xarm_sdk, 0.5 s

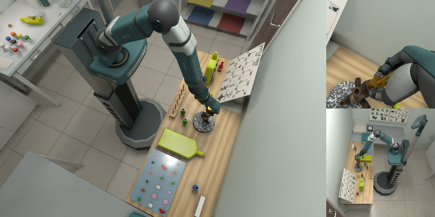R 586 28 253, -6 13 -99, 98 -16 -8, 19, tips 14 29 124, 21 63 125, 4 63 124. Base. Camera 550 -421 1163, -21 35 -91, 91 41 -6
arm.set_servo_cartesian([586.0, 27.7, 252.9, -175.5, -6.9, 80.0])
arm.set_gripper_position(165)
arm.move_thumb(13.5, 29.3, 123.9)
arm.move_index(20.6, 63.3, 124.8)
arm.move_middle(4.3, 62.6, 124.3)
base.move(0.0, 0.0, 0.0)

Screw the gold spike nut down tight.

arm.set_servo_cartesian([586.7, 28.2, 251.8, -175.0, -6.2, 81.1])
arm.set_gripper_position(238)
arm.move_thumb(14.0, 24.0, 124.3)
arm.move_index(20.9, 67.8, 125.1)
arm.move_middle(4.2, 67.3, 124.4)
